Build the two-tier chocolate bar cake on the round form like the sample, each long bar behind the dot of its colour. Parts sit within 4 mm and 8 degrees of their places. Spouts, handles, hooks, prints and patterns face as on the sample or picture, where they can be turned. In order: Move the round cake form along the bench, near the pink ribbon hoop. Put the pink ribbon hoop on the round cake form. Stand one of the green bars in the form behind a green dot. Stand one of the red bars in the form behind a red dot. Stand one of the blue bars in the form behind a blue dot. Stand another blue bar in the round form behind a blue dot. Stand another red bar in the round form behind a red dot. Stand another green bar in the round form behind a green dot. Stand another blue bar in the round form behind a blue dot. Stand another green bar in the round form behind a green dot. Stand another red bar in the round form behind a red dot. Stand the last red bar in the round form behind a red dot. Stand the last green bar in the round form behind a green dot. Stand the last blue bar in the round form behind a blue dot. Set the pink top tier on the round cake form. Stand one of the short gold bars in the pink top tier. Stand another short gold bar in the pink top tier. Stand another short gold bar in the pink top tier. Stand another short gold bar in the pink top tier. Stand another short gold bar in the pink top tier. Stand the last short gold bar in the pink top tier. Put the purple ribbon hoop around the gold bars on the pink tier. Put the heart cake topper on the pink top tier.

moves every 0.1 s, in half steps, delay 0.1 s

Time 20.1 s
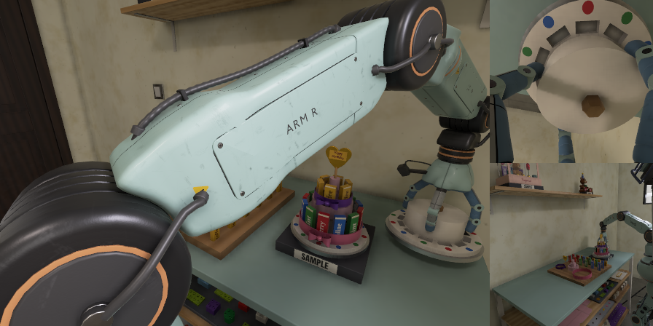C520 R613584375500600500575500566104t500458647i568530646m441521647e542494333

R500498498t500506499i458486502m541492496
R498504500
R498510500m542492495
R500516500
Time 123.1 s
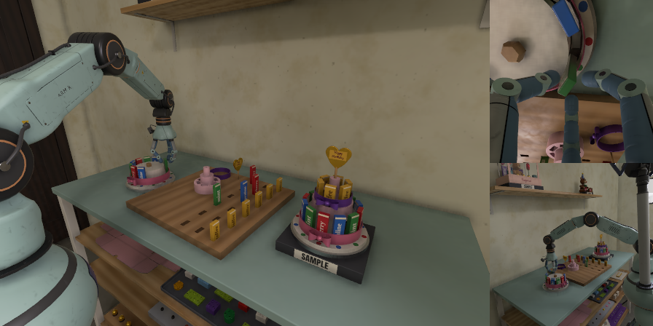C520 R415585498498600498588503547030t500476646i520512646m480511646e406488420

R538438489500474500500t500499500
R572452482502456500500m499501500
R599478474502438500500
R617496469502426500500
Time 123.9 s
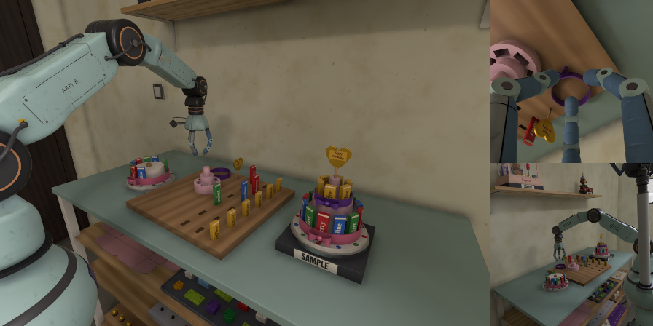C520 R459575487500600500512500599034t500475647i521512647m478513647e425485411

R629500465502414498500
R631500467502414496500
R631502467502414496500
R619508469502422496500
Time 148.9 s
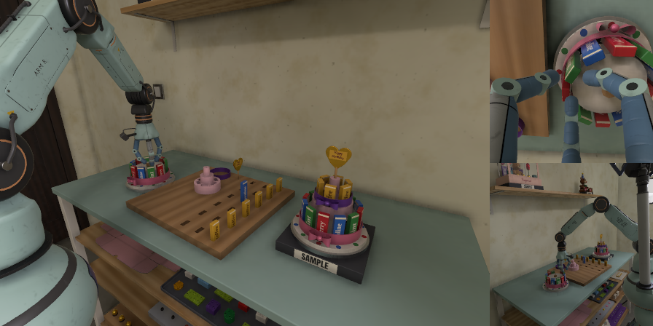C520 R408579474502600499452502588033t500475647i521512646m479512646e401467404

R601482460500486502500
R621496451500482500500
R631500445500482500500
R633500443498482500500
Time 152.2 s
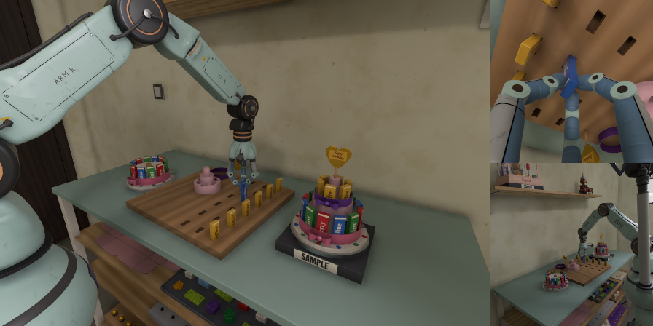C520 R498588438500600500418500557008t500485646i506508643m493507643e444476390

R500496500t500522487i487486489m515486488
R500482500i488486490m514486489
R498458502500498500500t500521488i489485490m513485489
R486416508500496500500
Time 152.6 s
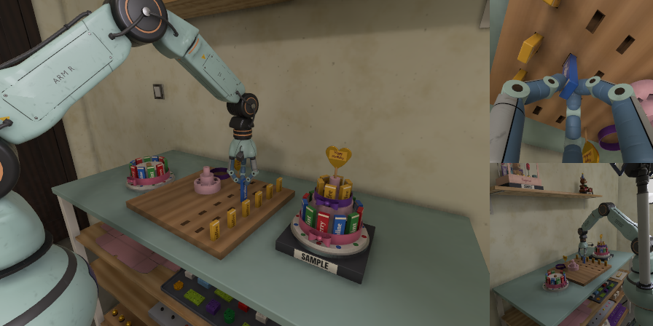C520 R497583438500600500417500556006t500485646i506507643m494507643e443473389

R470384519500494500500
R441386537500490500500i490484490m512484489
R413414554500484500500
R393454566498480500500
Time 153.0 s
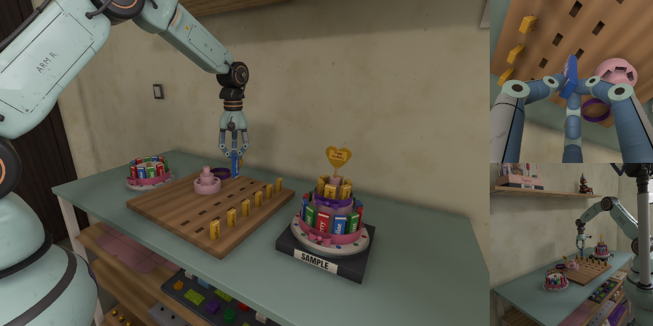C520 R488562444501600501414500551006t500485646i506507643m494507643e435465386

R382484575498478500500t500521489i484487487m517487486
R380500577500476500500
R380500577500476500500
R380500577500476500500
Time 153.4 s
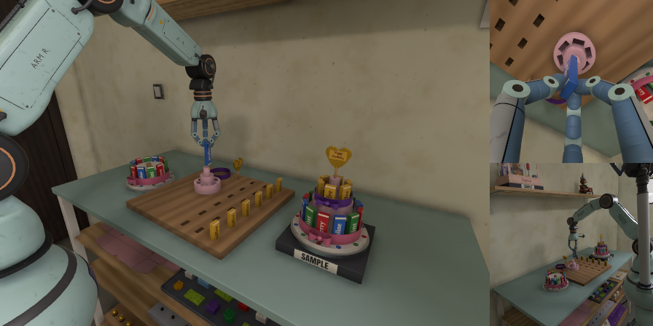C520 R459559462502600499406502534006t500485646i506507643m494507643e420462391

R378500577500476500500
R378502575500476500500
R380502577500478500500
R390510570500480500500
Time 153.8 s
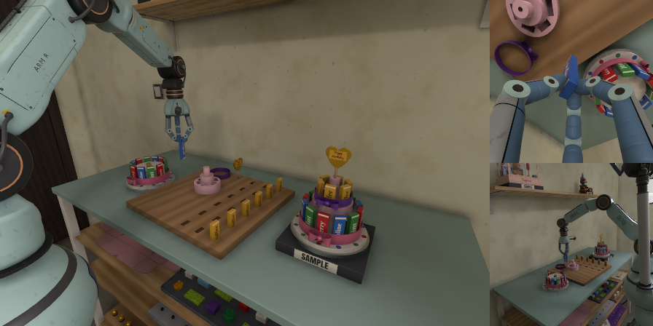C520 R435559476503600499402503518006t500485646i506507643m494507643e412464398

R403520560500482500500
R429526544502486502500
R457528527502492502500
R482520512
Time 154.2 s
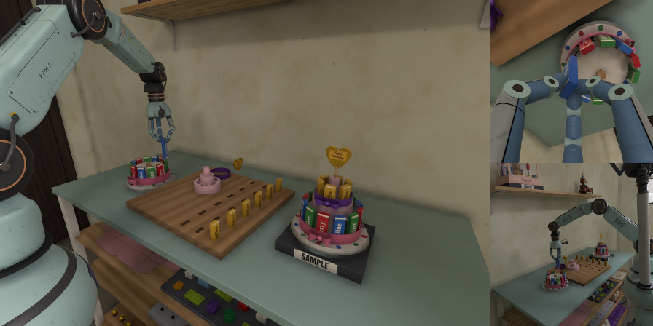C520 R415564488503600500400503506006t500485646i506507643m494507643e403471408

R496508504500498500500
hold
hold
hold
hold
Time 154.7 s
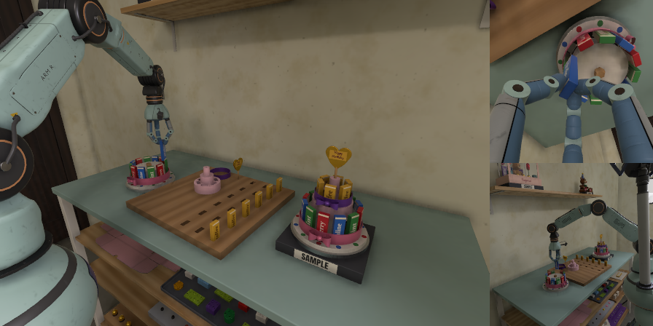C520 R414565489503600500400503505006t500485646i506507643m494507643e403472408

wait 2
R500504498
R500512498
R500536498
R502560498502500500500
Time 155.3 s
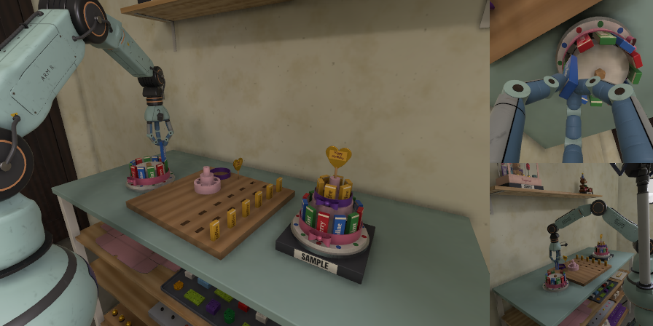C520 R414567489503600500400503505006t500485646i506507643m494507643e403472408

R502574500
R500572500
R498556500
R500538498
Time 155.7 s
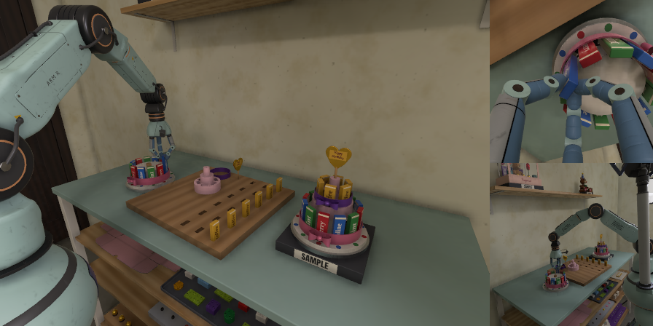C520 R415584489503600500400503505006t500485646i506507643m494507643e404478413

R500522498
R500516500
hold
hold
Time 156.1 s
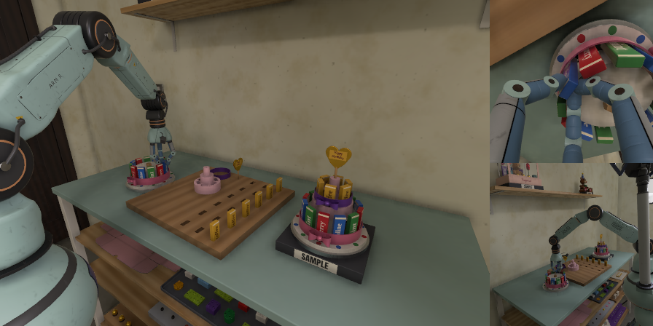C520 R415588488503600500400503505006t500485646i506507643m494507643e404480414

hold
hold
Rt500516492i488489491m513489491
Rt500505497i496496497m505496497
Rt500499500i501501500m499501500
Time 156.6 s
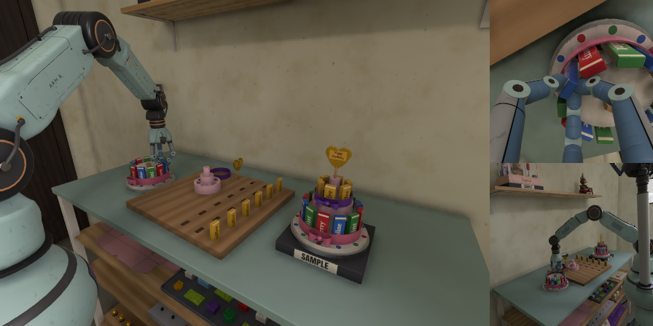C520 R415587488503600500400503505007t500485646i506507643m494507643e404480414

Rt500497500i503502500m497502500
Rt500496500i504502500m496502500
Rt500494500i508502502m491503502
Ri509502503m491502502
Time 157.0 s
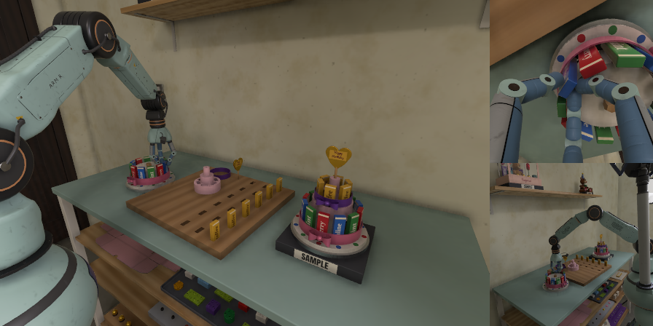C520 R415587488503600500400503505017t500479646i511510643m489510644e404480414

Rt500498500i508502503m492502502
R500498500t500497500i508503502m492502502
R502480498m494502501
R512458494500504500500
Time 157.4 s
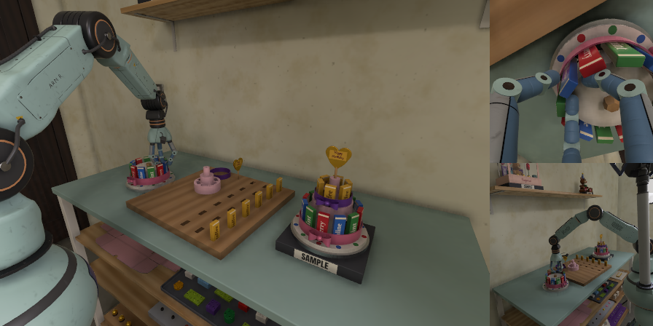C520 R415587488503600500400503505031t500476647i519512646m481512646e404480414

R543436475500518500500
R579424454500530502500i501500500
R609446440500540502500
R625478431500548502500
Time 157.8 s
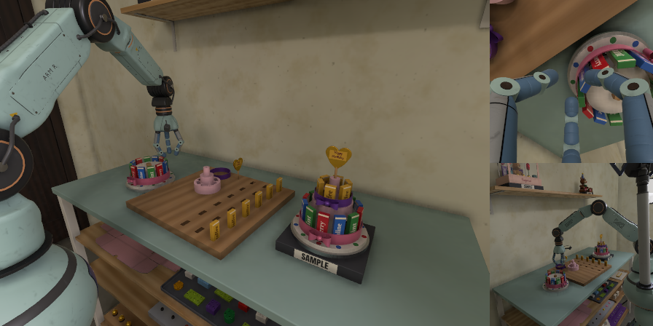C520 R427573482502600501402502521035t500474647i522513647m478513646e408472407

R628500427500550502500
R626508429500548502500
R609512440498542502500
R587514452498534500500
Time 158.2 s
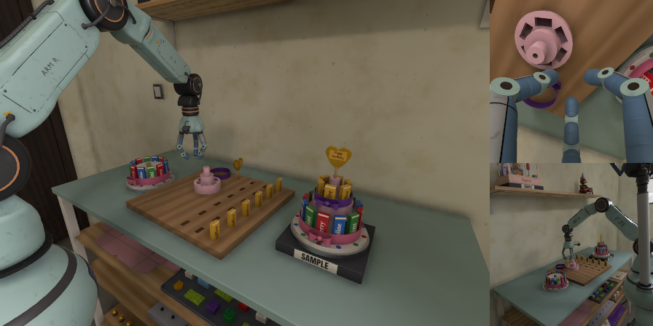C520 R457573465500600500418500558035t500474647i522513647m478513646e423468397

R549510473500520500500
R516504490
hold
hold
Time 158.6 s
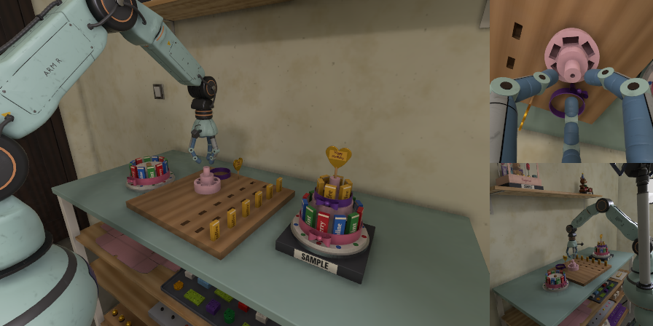C520 R464574461500600500424499565035t500474647i522513647m478513646e426468396

hold
hold
hold
R500510502
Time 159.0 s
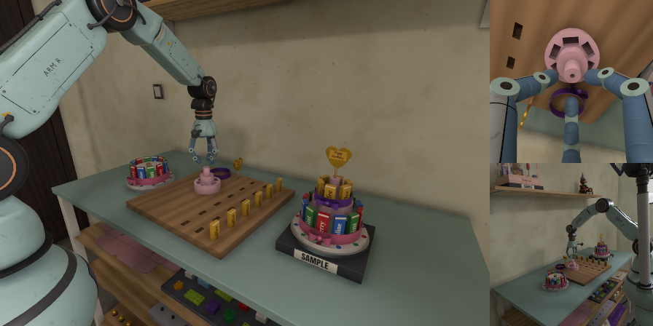C520 R464574461500600500424500565035t500474647i522513647m478513646e426468396

R500520502
R500536502t500504498i495497498m505497498
R500546502t500502500i498499500m502499500
R500540500t500505499i494496498m506497498
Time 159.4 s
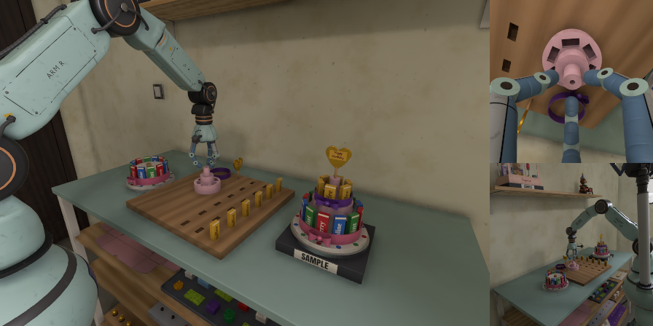C520 R464580462500600500424500565031t500476646i520512646m480512646e427470398

R500526500t500502501i498498501m502499501
R500512500t500503501i497498501m502499501
Rt500503501i502501501m501499501
Rt500505500m503498500
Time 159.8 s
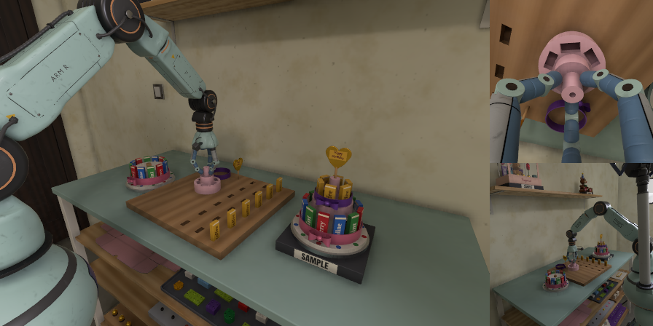C520 R464585462500600500424500565024t500480647i518510647m483510646e428473400

Rt500505500m504498500
Rt500505500m504498500
Rt500502499i498499499m501499499
Rt500507496i490494496m508494495
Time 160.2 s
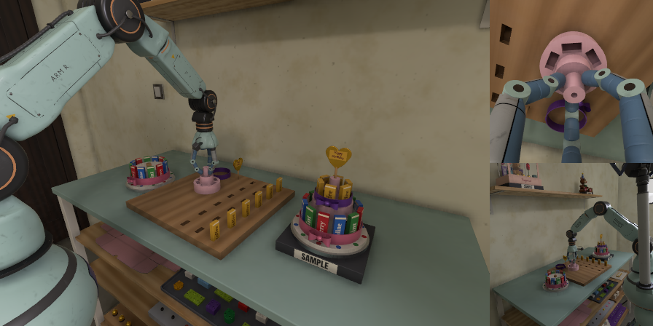C520 R464585462500600500424500565021t500484647i519511647m485509647e428473400

Rt500512493i483490491m515490490
Rt500514492i482490490m518489489
R500494500t500513493m517490490
R498476500
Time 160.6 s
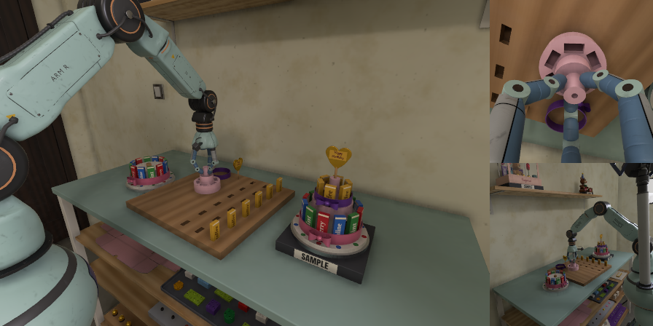C520 R464585462500600500424500565017t500486645i516510646m486507645e428473400

R494452502500504500500
R474416513500518500500i484489491
R449394523500534500500t500514493i481488489m520490489
R417422536498554500500t500516491i479486487m522489486
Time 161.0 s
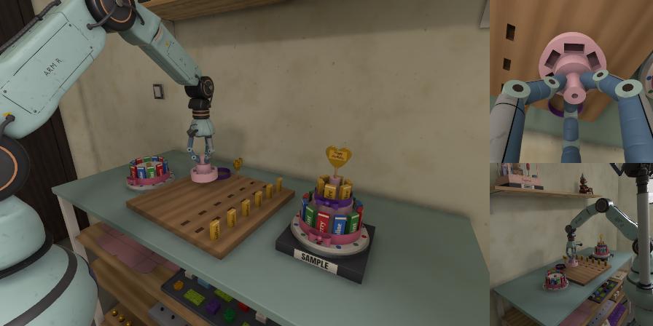C520 R458568464500600501433500574017t500486645i516510646m486507645e422466395

R393462546498572500500t500518490i476485485m524488484
R381486555500580500500
R377496555500584500500
R375500555500584502500
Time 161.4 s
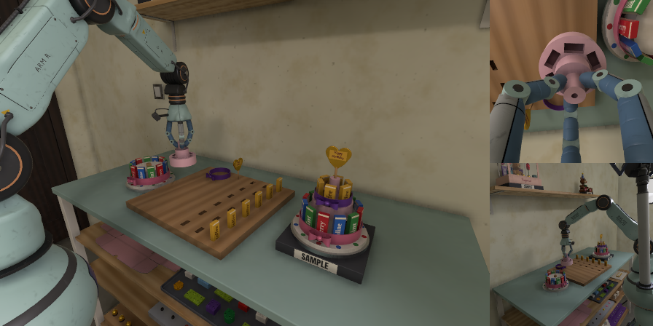C520 R436563474501600500477500597016t500486645i516509646m487507645e414464397

R377502555500584502500
R381500553500582500500
R389500548500576500500
R413500538502560500500
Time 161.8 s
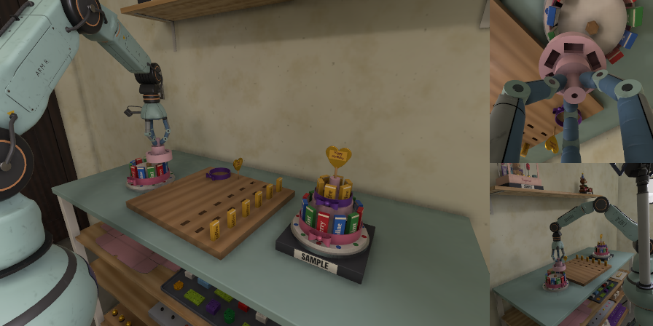C520 R406563486501600499544500590016t500486645i516509646m487507645e400469406

R447500523502538502500
R472500513502522502500
hold
hold
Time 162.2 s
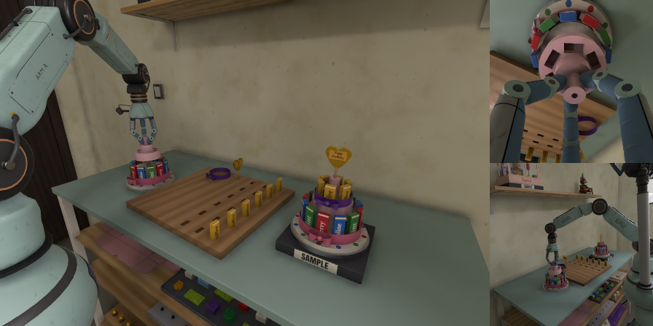C520 R398563490500600500560500580016t500486645i516509646m487507645e397471408

hold
R502498498500496502500
R502500496502490502500
R502504496504486502500
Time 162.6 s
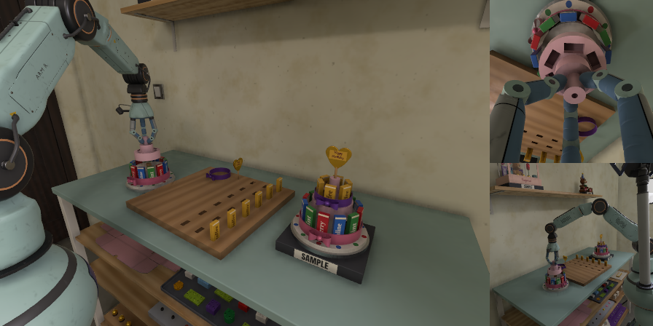C520 R399563489499600500559500581016t500486645i516509646m487507645e397470408

R502512494504486502500i477485484m524489484
R500524496502490500500
R500534498
R500534500500498500500
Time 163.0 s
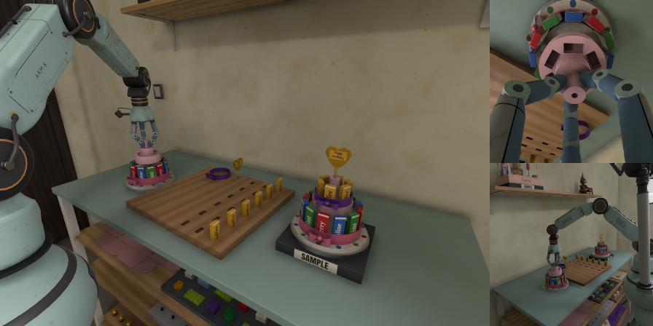C520 R399568489499600502551498586016t500486645i517509646m487507645e397470408

R500526500
R500516500
R500512500
hold
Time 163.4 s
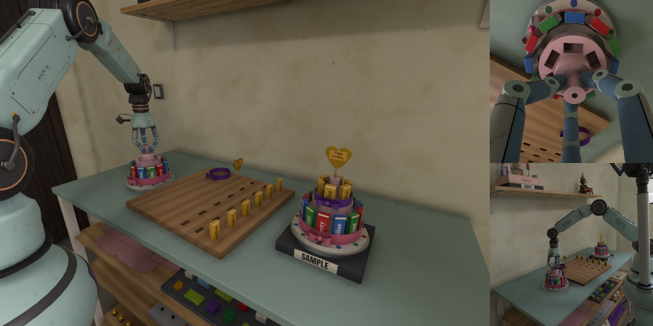C520 R399573489499600503551498586016t500486645i517509646m487507645e397472409

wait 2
Rt500509495i487492493m513495493
Rt500501500i499500500m501500500
Rt500498500i502501500m498501500
R500502500t500496500i503502500m497502500
R500502500t500496500i503502500m497502500
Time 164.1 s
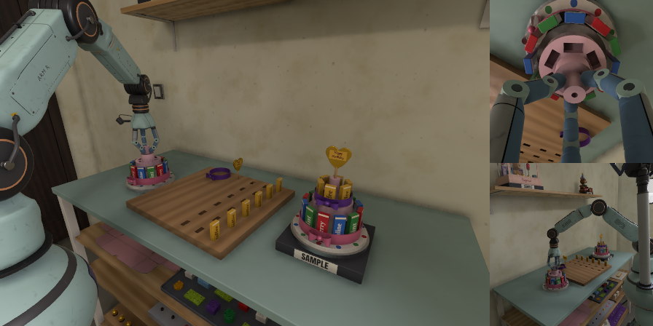C520 R399573489499600503551498586022t500483646i519510646m485508645e397472409

Rt500497500
Rt500496500i501500500m497502500
Rt500496500m497502500
R500492500m497502501
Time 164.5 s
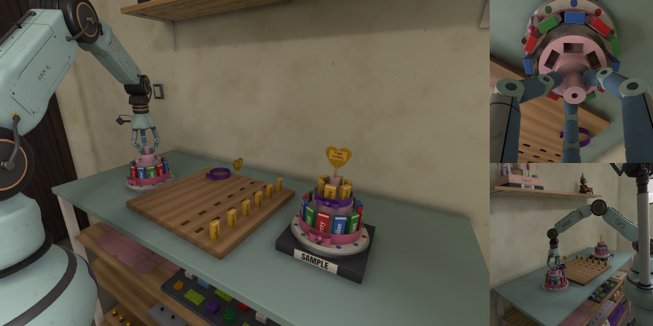C520 R399573489499600503551498586029t500478646i521511646m481510645e397472409

R500476500i500501500
R506454496500502500500t500498501m498501501
R514432492500506500500
R534436483500514500500m499501500
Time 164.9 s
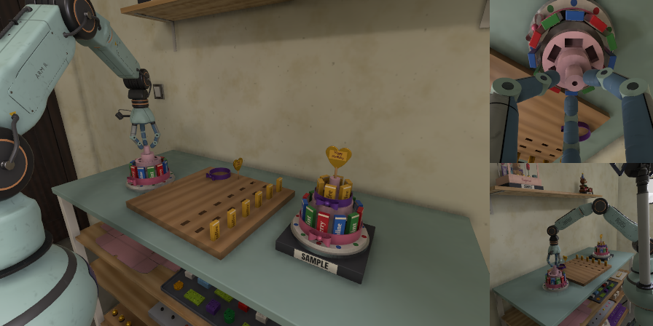C520 R400564488499600503553498585033t500476647i521512646m479512646e398468405

R555464471498524500500i501500501
R579488456498534502500
R599498446498542502500
R613498437498548500500
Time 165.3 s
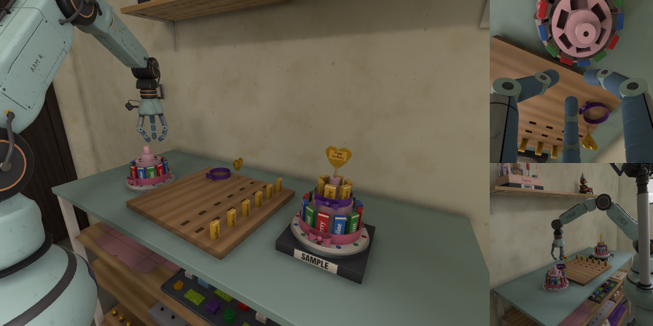C520 R417559479498600502572500570034t500475647i522512647m479512646e405462398

R621498435498552498500
R621500433498552500500
R623500433498552500500
R623500433498552498500
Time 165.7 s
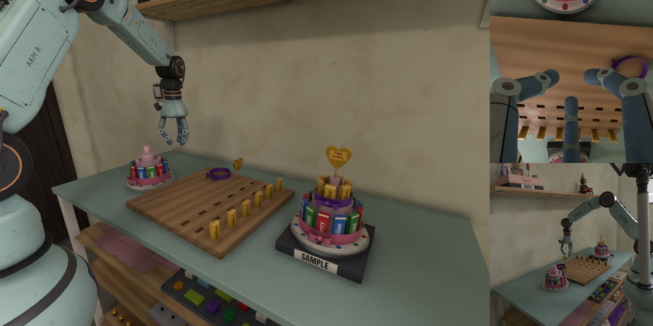C520 R440559466498600502591501541034t500475647i522512647m479512646e412459392

R621500433498552498500
R623500433498552500500
R621500435498552500500
R621502435496552498500
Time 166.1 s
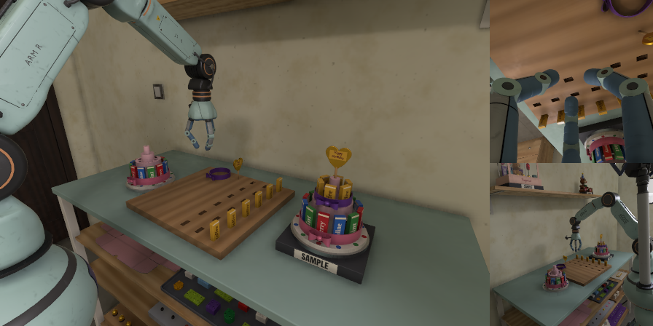C520 R471559450498600502600502497034t500475647i522512647m479512646e425459385

R623502433496552498500
R621518433498552498500
R615544437500548498500
R599570448498542498500
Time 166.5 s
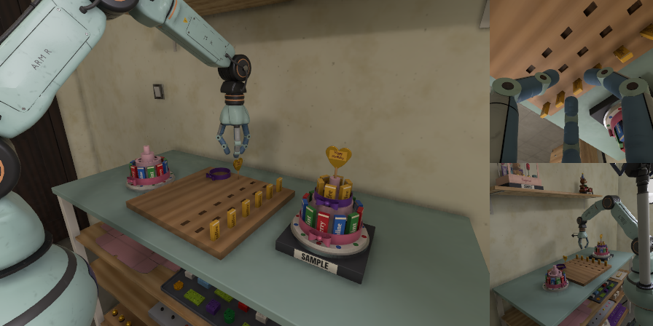C520 R497563435499600501591501459034t500475647i522512647m479512646e438465383

R579588458498534498500
R557590469500524498500
R536572483500514498500
R518546492500508498500
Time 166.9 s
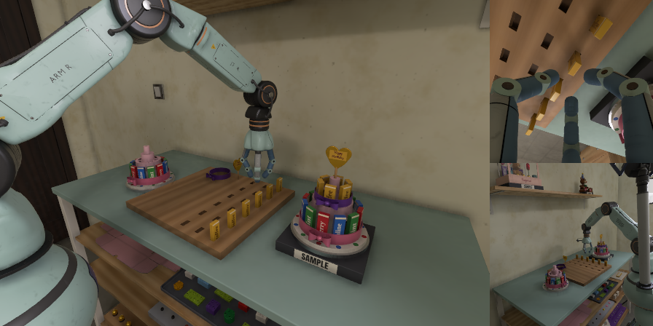C520 R510579429499600500582501442034t500475647i522512647m479512646e448474383

R504520498
R500504500500500498500
hold
R498500500
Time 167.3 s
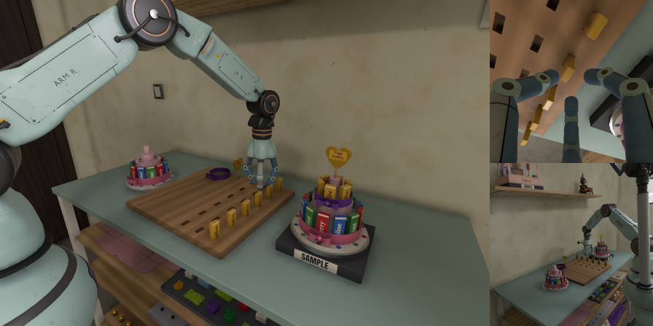C520 R512583428500600500580500441034t500475647i522512647m479512646e451477384

hold
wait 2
R500508498
R500518498500498500500t500501499i499500499
R500534496t500505499i494497498m504497499
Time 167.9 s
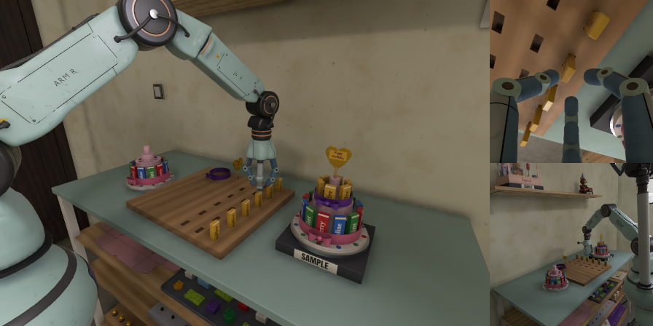C520 R512585428500600500581500441034t500475647i522512647m479512646e451477384

R500542496500498500500t500502500i498499500m502499500
R500536498500498500500t500504499i494497498m505497498
R500524500t500503501i498499501m503499501
R500510500t500504501i497498501m503499501
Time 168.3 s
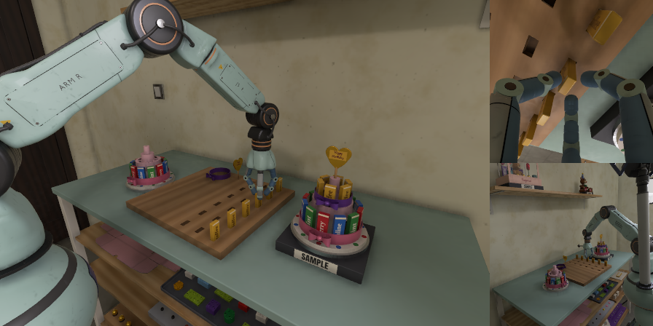C520 R512593427500600500581500442025t500479646i517510645m482510645e453481386

Rt500504500i498499501m502499501
Rt500506500i496498500m504497500
Rt500506500i495497500m504497500
Rt500501499i498499499m501499499
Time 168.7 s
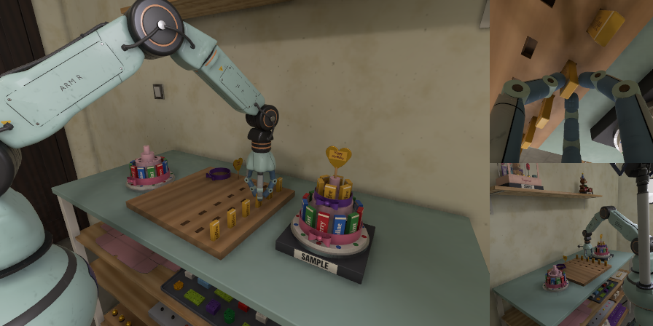C520 R512593427500600500582500442018t500484647i515509647m485509647e453481386

R500502500t500508495i489493493m511493493
Rt500517490i480487486m520488486
R500498500t500522487i477485483m524485482
R500490500t500522487i485486488m516487488
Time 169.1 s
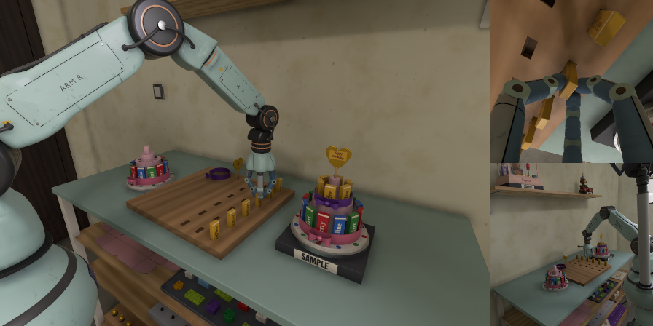C520 R512593427500600500581500442007t500485646i506507643m494507642e453481386

R500476500i488486490m512487491
R498442500t500521488
R492406504i489485490m511486491
R476380515500502500500
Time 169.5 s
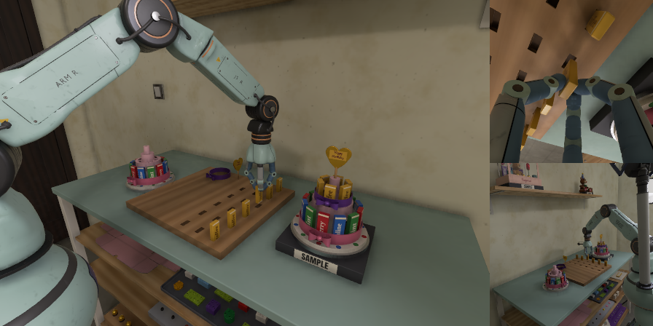C520 R511581428500600500581500442007t500485646i506507643m494507643e449475383

R459370525500506500500i489484490m510485491
R435384539500508500500
R415402552500510502500
R397442562500512502500t500522487i490483490m509484491
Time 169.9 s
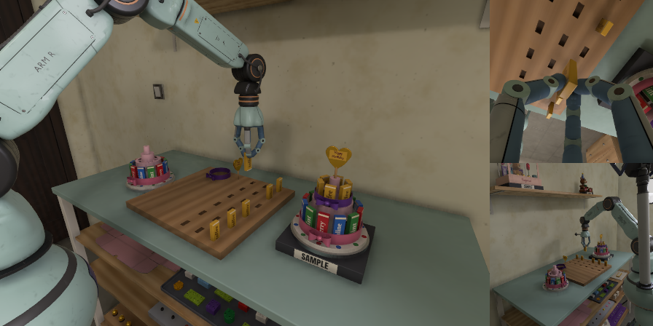C520 R500558434501600501579500438006t500485646i506507643m494507643e439465381

R387476569500514502500
R382492573500514502500
R382498571500514502500i492483490m508485491
R382500571500514502500
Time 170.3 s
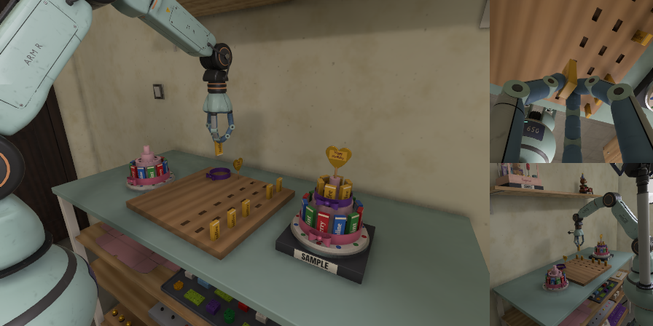C520 R475552449500600501572500431006t500484646i506506643m494506643e426459383

R380502573502516502500t500523486i493483491m507484492
R382502573502516502500
R382500571500514502500
R382500571500514502500i494483492m506484493
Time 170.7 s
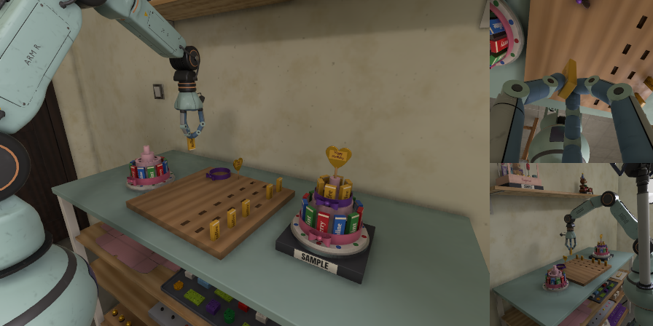C520 R444552467500600501562501422006t500484646i506506643m494506643e414459391

R384500573502514502500
R384500573502514502500
R382500573502514502500t500524485i495482492m504484493
R387500569502514502500
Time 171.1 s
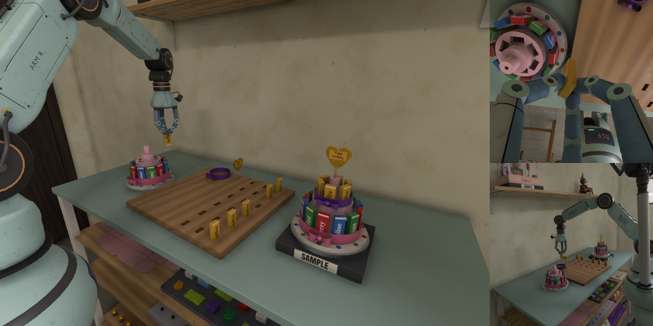C520 R418552482499600502553502416006t500484646i506505643m494505643e405464400

R397502562502514502500
R415506550502510502500
R435510539502508502500
R459512525
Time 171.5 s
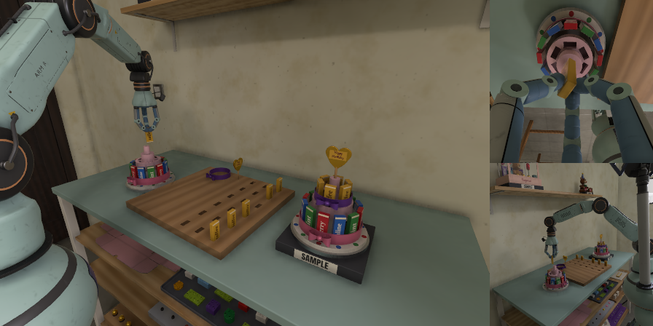C520 R399553494499600502546503411006t500483646i506505643m494505643e397470408

R476514515500502500500
R492508506t500525485i496483493m503484494
R498504502
hold
